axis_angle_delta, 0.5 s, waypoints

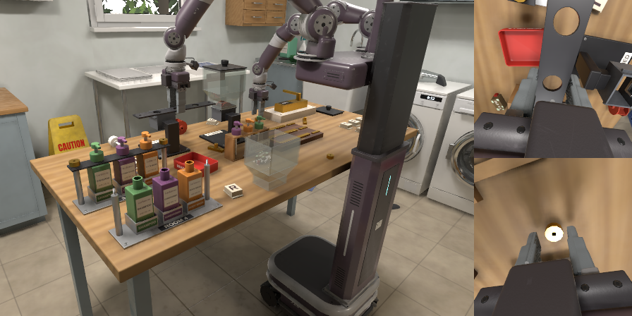R 524 -34 42, 0 0 -100, 100 -4 0, 40. L 318 571 212, 1 0 -100, 100 0 1, 42. Base. Camera -640 1167 521, 67 -62 -40, -67 -75 3

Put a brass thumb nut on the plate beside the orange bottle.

right position: 0.1 -0.3 -2.7; rotation: 0.45 -0.89 -0.04 0.1
left position: 0.0 0.0 0.0; gripper: 3.3
base: 0.0 0.0 0.0
